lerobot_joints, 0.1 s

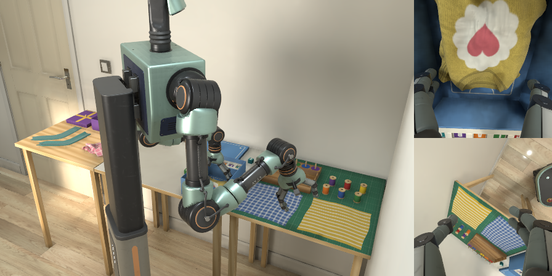R joints -11 12 128 10 -91 -153, 434 -269 1049, 42 0 -91, -85 34 -40, 92, tips 0 -55 146, 12 54 147, -12 54 147. L joints -6 7 89 7 -83 -53, 376 278 842, 0 0 -100, -61 79 0, 126, tips 0 87 138, 12 -86 140, -12 -85 139. Torso joints 916. Base. Camera -313 -1114 1819, 38 81 -44, 91 -42 0
{"right_j1.pos": -11.4, "right_j2.pos": 12.2, "right_j3.pos": 127.7, "right_j4.pos": 10.0, "right_j5.pos": -90.5, "right_j6.pos": -152.8, "right_grip.pos": 73, "right_thumb_x.pos": 0.0, "right_thumb_y.pos": -54.8, "right_thumb_z.pos": 145.5, "right_index_x.pos": 11.5, "right_index_y.pos": 53.8, "right_index_z.pos": 146.7, "right_middle_x.pos": -11.5, "right_middle_y.pos": 53.9, "right_middle_z.pos": 146.8, "left_j1.pos": -6.1, "left_j2.pos": 6.5, "left_j3.pos": 89.0, "left_j4.pos": 6.6, "left_j5.pos": -83.0, "left_j6.pos": -52.6, "left_grip.pos": 100, "left_thumb_x.pos": 0.0, "left_thumb_y.pos": 87.0, "left_thumb_z.pos": 138.4, "left_index_x.pos": 11.5, "left_index_y.pos": -85.6, "left_index_z.pos": 139.5, "left_middle_x.pos": -11.5, "left_middle_y.pos": -85.0, "left_middle_z.pos": 139.5, "t1.pos": 916.2, "forward.pos": 0.0, "left.pos": 0.0, "turn_left.pos": 0.0}

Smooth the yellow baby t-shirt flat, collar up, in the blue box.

{"right_j1.pos": -11.4, "right_j2.pos": 12.2, "right_j3.pos": 127.7, "right_j4.pos": 10.0, "right_j5.pos": -90.5, "right_j6.pos": -152.8, "right_grip.pos": 73, "right_thumb_x.pos": 0.0, "right_thumb_y.pos": -55.1, "right_thumb_z.pos": 145.5, "right_index_x.pos": 11.5, "right_index_y.pos": 54.2, "right_index_z.pos": 146.7, "right_middle_x.pos": -11.5, "right_middle_y.pos": 54.3, "right_middle_z.pos": 146.8, "left_j1.pos": -5.7, "left_j2.pos": 6.4, "left_j3.pos": 86.6, "left_j4.pos": 6.4, "left_j5.pos": -80.9, "left_j6.pos": -52.9, "left_grip.pos": 100, "left_thumb_x.pos": 0.0, "left_thumb_y.pos": 86.0, "left_thumb_z.pos": 138.7, "left_index_x.pos": 11.5, "left_index_y.pos": -85.9, "left_index_z.pos": 139.3, "left_middle_x.pos": -11.5, "left_middle_y.pos": -84.4, "left_middle_z.pos": 139.4, "t1.pos": 916.2, "forward.pos": 0.1, "left.pos": -0.1, "turn_left.pos": 0.0}
